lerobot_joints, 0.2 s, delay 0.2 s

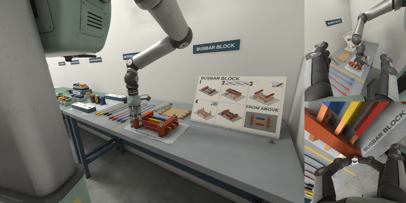R joints 69 21 -108 101 -68 -25 -34, 390 -64 65, 1 0 -100, -92 -38 -1, 12, tips 0 -17 128, 23 89 140, 0 13 130, -23 89 140. L joints -11 51 25 127 -68 40 131, 388 193 448, 14 -98 -15, -98 -12 -14, 126, tips 0 76 145, 23 -74 147, 0 -74 147, -23 -74 147. Torso joints 892. Base. Camera -295 -374 387, 92 27 -29, 26 -96 -7
{"right_j1.pos": 68.7, "right_j2.pos": 20.6, "right_j3.pos": -107.7, "right_j4.pos": 100.9, "right_j5.pos": -68.5, "right_j6.pos": -25.0, "right_j7.pos": -33.7, "right_grip.pos": 9, "right_thumb_x.pos": 0.0, "right_thumb_y.pos": -16.8, "right_thumb_z.pos": 128.4, "right_index_x.pos": 23.0, "right_index_y.pos": 89.5, "right_index_z.pos": 139.8, "right_middle_x.pos": 0.0, "right_middle_y.pos": 12.8, "right_middle_z.pos": 130.3, "right_ring_x.pos": -23.0, "right_ring_y.pos": 88.9, "right_ring_z.pos": 140.2, "left_j1.pos": -10.6, "left_j2.pos": 51.3, "left_j3.pos": 25.3, "left_j4.pos": 127.0, "left_j5.pos": -67.9, "left_j6.pos": 39.8, "left_j7.pos": 131.4, "left_grip.pos": 100, "left_thumb_x.pos": 0.0, "left_thumb_y.pos": 75.8, "left_thumb_z.pos": 144.9, "left_index_x.pos": 23.0, "left_index_y.pos": -74.1, "left_index_z.pos": 146.5, "left_middle_x.pos": 0.0, "left_middle_y.pos": -74.1, "left_middle_z.pos": 146.5, "left_ring_x.pos": -23.0, "left_ring_y.pos": -74.1, "left_ring_z.pos": 146.5, "t1.pos": 891.9, "forward.pos": 0.0, "left.pos": 0.0, "turn_left.pos": 0.0}

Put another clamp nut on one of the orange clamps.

{"right_j1.pos": 65.2, "right_j2.pos": 21.2, "right_j3.pos": -103.3, "right_j4.pos": 100.0, "right_j5.pos": -71.4, "right_j6.pos": -27.2, "right_j7.pos": -8.6, "right_grip.pos": 0, "right_thumb_x.pos": 0.0, "right_thumb_y.pos": -11.5, "right_thumb_z.pos": 125.5, "right_index_x.pos": 23.0, "right_index_y.pos": 89.2, "right_index_z.pos": 139.9, "right_middle_x.pos": 0.0, "right_middle_y.pos": 2.8, "right_middle_z.pos": 125.1, "right_ring_x.pos": -23.0, "right_ring_y.pos": 88.7, "right_ring_z.pos": 140.4, "left_j1.pos": -10.6, "left_j2.pos": 51.3, "left_j3.pos": 25.3, "left_j4.pos": 126.9, "left_j5.pos": -67.9, "left_j6.pos": 39.7, "left_j7.pos": 131.4, "left_grip.pos": 100, "left_thumb_x.pos": 0.0, "left_thumb_y.pos": 75.8, "left_thumb_z.pos": 144.9, "left_index_x.pos": 23.0, "left_index_y.pos": -74.1, "left_index_z.pos": 146.5, "left_middle_x.pos": 0.0, "left_middle_y.pos": -74.1, "left_middle_z.pos": 146.5, "left_ring_x.pos": -23.0, "left_ring_y.pos": -74.1, "left_ring_z.pos": 146.5, "t1.pos": 891.9, "forward.pos": 0.1, "left.pos": 0.1, "turn_left.pos": 0.0}
